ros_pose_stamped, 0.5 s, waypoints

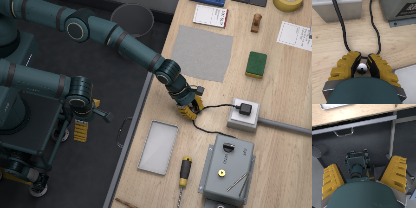R 558 -198 205, 0 0 -100, 0 -100 0, 87. L 860 22 21, 57 -21 -79, -34 -94 0, 16. Camera 965 -810 1638, -13 45 -88, 96 27 -1
right_pose: {position: {x: 0.5580, y: -0.1977, z: 0.2046}, orientation: {x: -1.000, y: 0.000, z: 0.000, w: 0.000}}
right_gripper: {position: 0.0870}
left_pose: {position: {x: 0.8603, y: 0.0222, z: 0.0206}, orientation: {x: 0.932, y: -0.165, z: 0.318, w: 0.057}}
left_gripper: {position: 0.0163}

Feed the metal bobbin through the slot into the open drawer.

right_pose: {position: {x: 0.5579, y: -0.1977, z: 0.2047}, orientation: {x: -1.000, y: 0.000, z: 0.000, w: 0.000}}
left_pose: {position: {x: 0.8209, y: 0.0363, z: 0.0165}, orientation: {x: 0.963, y: -0.170, z: 0.204, w: 0.037}}
left_gripper: {position: 0.0145}
